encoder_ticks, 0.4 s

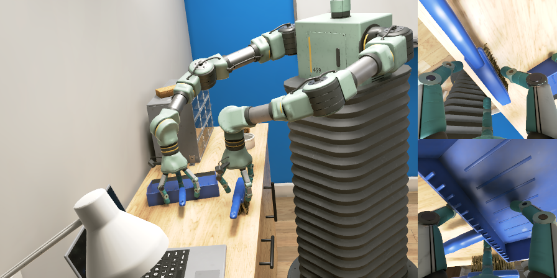R joints 82 22 -114 51 -91 74 5, 621 -214 824, -3 12 -99, -100 4 4, 96, tips 0 -57 147, 47 27 147, -49 29 147. L joints 82 9 -102 76 -116 85 -1, 523 -14 869, -4 -7 -100, 72 -70 2, 83, tips 0 36 147, 49 -28 147, -49 -28 146. Torso joints 413. Camera 1325 1053 1542, -52 -78 -35, -80 59 -13
2979,2304,755,2623,1007,2893,2110,96,0,-57,147,47,27,147,-49,29,147,2981,2149,887,2915,729,3021,2033,83,0,36,147,49,-28,147,-49,-28,146,413

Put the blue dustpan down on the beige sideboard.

2996,2313,753,2644,1005,2902,2117,96,0,-56,147,48,28,147,-49,28,147,3039,2173,901,2975,751,3063,2043,83,0,36,147,49,-28,147,-49,-29,146,413
